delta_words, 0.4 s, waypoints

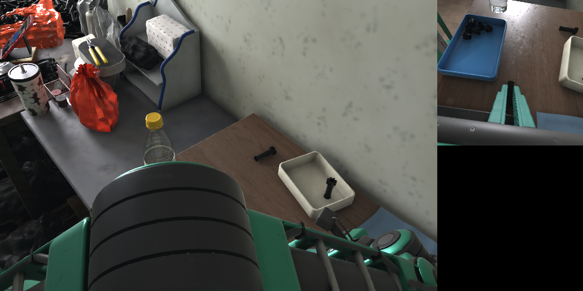R 136 703 403, -39 80 46, 77 1 63, 13. Camera 720, 0 70 72, 100 0 0

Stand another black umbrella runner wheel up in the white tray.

R right 14 up 59 away 36 tipnear 3 ccw 10 tipright 14 close 13
